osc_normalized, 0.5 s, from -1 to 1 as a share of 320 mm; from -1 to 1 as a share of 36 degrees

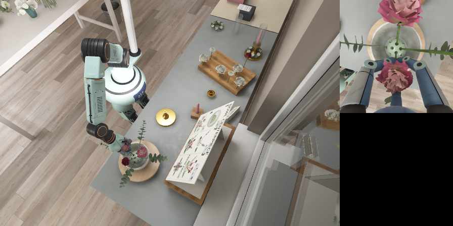R 308 -429 162, 34 9 -94, -14 -98 -14, 0, tips 0 -10 145, 7 4 145, -5 3 143. Base. Camera 760 -616 1236, -30 40 -87, 87 49 -7

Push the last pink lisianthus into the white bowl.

[0.000, 0.000, 0.000, 0.000, 0.000, 0.000, 0.55, -0.002, -0.052, 0.009, 0.053, 0.034, 0.010, -0.051, 0.030, 0.010, 0.000, 0.000, 0.000]
